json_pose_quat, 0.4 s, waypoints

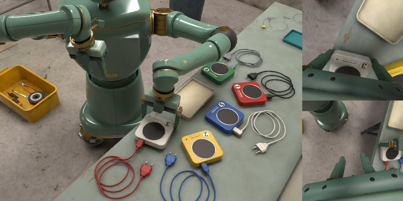R 500 -22 176, -9 17 -98, 36 92 13, 42. L 604 186 28, 8 -4 -100, 46 89 0, 109. Camera 1213 81 798, -67 8 -74, 9 100 3
{"right": {"position": [0.500, -0.022, 0.176], "rotation": [0.062, -0.180, -0.979, -0.076], "gripper": 0.042}, "left": {"position": [0.604, 0.186, 0.028], "rotation": [0.041, 0.234, 0.971, -0.009], "gripper": 0.109}}

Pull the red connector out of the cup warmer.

{"right": {"position": [0.606, 0.027, 0.157], "rotation": [0.129, -0.368, -0.907, -0.158]}, "left": {"position": [0.628, 0.195, 0.085], "rotation": [0.070, 0.403, 0.912, 0.029], "gripper": 0.100}}
